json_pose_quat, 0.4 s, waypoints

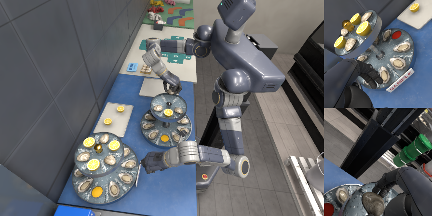R 271 -22 260, -2 0 -100, -98 21 2, 37, tips 14 20 124, 24 71 125, 7 72 125, -10 43 55, -22 42 51. L 394 390 186, 0 0 -100, -94 34 0, 43, tips 15 -18 124, 24 -76 125, 6 -76 126, -10 -40 66, -21 -39 59. Base. Camera 442 713 910, -12 -67 -73, -99 10 6
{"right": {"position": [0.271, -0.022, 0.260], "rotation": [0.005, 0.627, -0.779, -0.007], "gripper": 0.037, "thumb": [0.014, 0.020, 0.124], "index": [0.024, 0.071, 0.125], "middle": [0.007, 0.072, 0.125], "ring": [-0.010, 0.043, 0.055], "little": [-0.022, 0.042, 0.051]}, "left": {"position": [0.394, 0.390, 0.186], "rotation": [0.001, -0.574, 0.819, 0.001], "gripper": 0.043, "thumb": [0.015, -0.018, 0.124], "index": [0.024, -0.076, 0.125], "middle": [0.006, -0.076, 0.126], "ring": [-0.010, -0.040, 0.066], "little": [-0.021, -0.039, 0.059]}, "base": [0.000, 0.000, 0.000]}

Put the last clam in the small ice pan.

{"right": {"position": [0.273, -0.022, 0.248], "rotation": [0.006, 0.623, -0.782, -0.007], "gripper": 0.022, "thumb": [0.016, 0.031, 0.122], "index": [0.023, 0.067, 0.124], "middle": [0.007, 0.067, 0.124], "ring": [-0.010, 0.044, 0.055], "little": [-0.021, 0.041, 0.051]}, "left": {"position": [0.394, 0.390, 0.187], "thumb": [0.015, -0.019, 0.124], "index": [0.023, -0.076, 0.125]}}
